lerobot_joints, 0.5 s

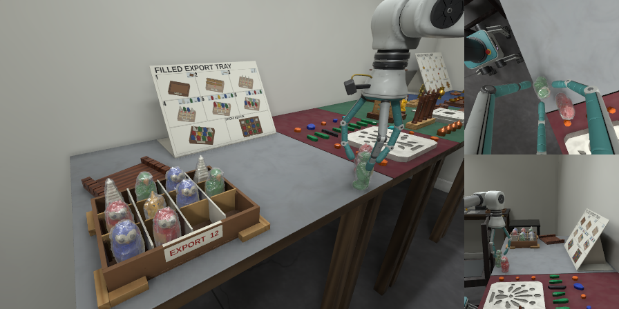R joints 145 78 -119 137 106 -94 111, 440 -331 74, -1 0 -100, 60 -80 0, 52, tips 0 -33 199, 28 16 199, -28 16 200. Torso joints 208. Base. Camera 211 219 320, 74 -53 -41, -58 -81 -1
{"j1.pos": 144.9, "j2.pos": 77.5, "j3.pos": -119.3, "j4.pos": 137.1, "j5.pos": 106.1, "j6.pos": -93.6, "j7.pos": 110.7, "grip.pos": 30, "thumb_x.pos": 0.0, "thumb_y.pos": -32.9, "thumb_z.pos": 199.3, "index_x.pos": 28.3, "index_y.pos": 16.2, "index_z.pos": 199.4, "middle_x.pos": -27.9, "middle_y.pos": 16.2, "middle_z.pos": 199.8, "t1.pos": 208.1, "forward.pos": 0.0, "left.pos": 0.0, "turn_left.pos": 0.0}

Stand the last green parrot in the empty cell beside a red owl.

{"j1.pos": 144.0, "j2.pos": 78.0, "j3.pos": -119.7, "j4.pos": 137.9, "j5.pos": 104.6, "j6.pos": -92.7, "j7.pos": 111.3, "grip.pos": 29, "thumb_x.pos": 0.0, "thumb_y.pos": -30.5, "thumb_z.pos": 199.3, "index_x.pos": 26.5, "index_y.pos": 15.2, "index_z.pos": 199.3, "middle_x.pos": -25.5, "middle_y.pos": 14.8, "middle_z.pos": 199.8, "t1.pos": 208.2, "forward.pos": 0.0, "left.pos": -0.1, "turn_left.pos": 0.0}
